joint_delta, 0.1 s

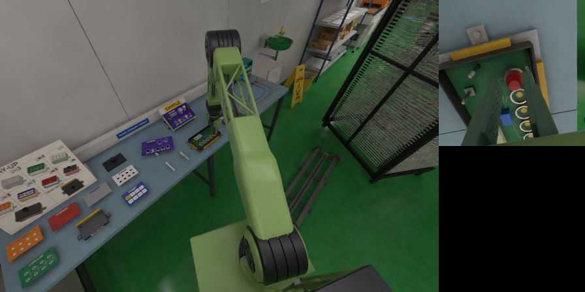R joints 5 61 96 0 23 55, 904 -73 41, 0 0 -100, -87 -50 0, 27. Torso joints 816. Base. Camera 15 171 934, 63 -20 -75, -30 -95 0

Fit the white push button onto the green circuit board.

R515503459501538471502 B500500500
